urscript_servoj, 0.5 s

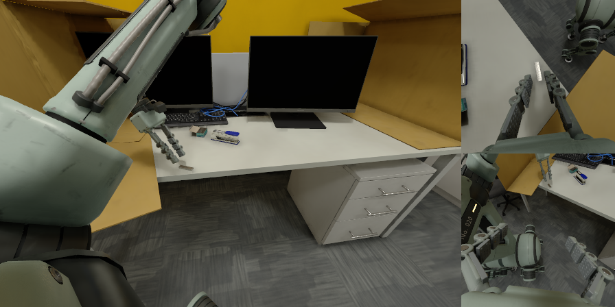R joints 64 50 -18 127 -54 91 12, 343 -87 1017, -8 77 -63, 93 -17 -32, 116. L joints 123 9 113 102 66 89 -167, 400 472 794, 17 -47 -86, -94 -35 0, 28. Torso joints 230. Camera 139 53 1108, 66 50 -56, 60 -80 0
servoj([1.1179, 0.8665, -0.3135, 2.2187, -0.9464, 1.5871, 0.2149]) # right
rq_move(0) # right
servoj([2.1525, 0.1632, 1.9714, 1.7734, 1.1511, 1.5509, -2.9156]) # left
rq_move(194) # left
set_torso([0.230])

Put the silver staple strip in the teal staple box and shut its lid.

servoj([1.1182, 0.8655, -0.3145, 2.2178, -0.9466, 1.5875, 0.2148]) # right
servoj([2.1377, 0.1612, 1.9919, 1.7809, 1.1679, 1.5314, -2.9226]) # left
